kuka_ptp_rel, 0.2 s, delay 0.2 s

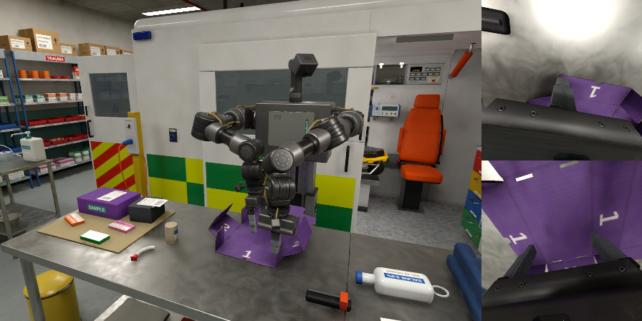R joints 92 6 -108 93 -65 1 89, 497 -18 73, 0 12 -99, -100 2 0, 104. L joints 93 -4 -124 43 -65 28 -39, 663 95 83, 0 -4 -100, -3 -100 4, 0. Torso joints 835. Base. Camera 1427 314 586, -88 -39 -26, -40 92 -1

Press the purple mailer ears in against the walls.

R: PTP_REL {A1 -0.01, A2 -0.19, A3 -0.02, A4 -0.24, A5 -0.03, A6 0.08, A7 -0.03}
L: PTP_REL {A1 -0.01, A2 0.29, A3 0.06, A4 0.19, A5 0.07, A6 -0.08, A7 -0.09}
